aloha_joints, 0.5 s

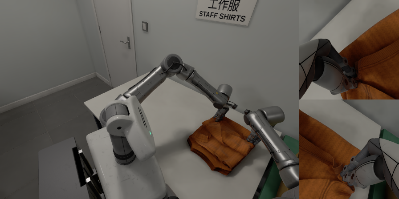R joints 79 43 -66 88 73 -85 59, 728 -129 89, -34 -1 -94, 94 3 -34, 0, tips 18 50 134, 26 55 136, 5 45 132, -11 51 131. L joints 113 35 -120 86 105 -49 72, 725 78 73, -34 -3 -94, -93 -10 34, 0, tips 16 -37 135, 26 -51 135, 5 -53 137, -11 -52 132. Torso joints 588. Base. Camera -4 -257 792, 40 67 -63, 85 -53 -2
[1.968, 0.610, -2.091, 1.506, 1.839, -0.859, 1.249, 0.00, 0.016, -0.037, 0.135, 0.026, -0.051, 0.135, 0.005, -0.053, 0.137, -0.011, -0.052, 0.132, 1.386, 0.751, -1.156, 1.541, 1.275, -1.477, 1.028, 0.00, 0.018, 0.050, 0.134, 0.026, 0.055, 0.136, 0.005, 0.045, 0.132, -0.011, 0.051, 0.131, 0.588, 0.000, 0.000, 0.000]

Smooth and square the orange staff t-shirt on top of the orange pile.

[2.014, 0.635, -2.102, 1.556, 1.822, -0.846, 1.284, 0.00, 0.023, -0.083, 0.112, 0.019, -0.032, 0.124, 0.005, -0.039, 0.129, -0.011, -0.052, 0.132, 1.403, 0.771, -1.143, 1.574, 1.273, -1.494, 1.042, 0.00, 0.023, 0.087, 0.112, 0.018, 0.030, 0.123, 0.006, 0.040, 0.129, -0.011, 0.052, 0.131, 0.588, 0.000, 0.000, 0.000]
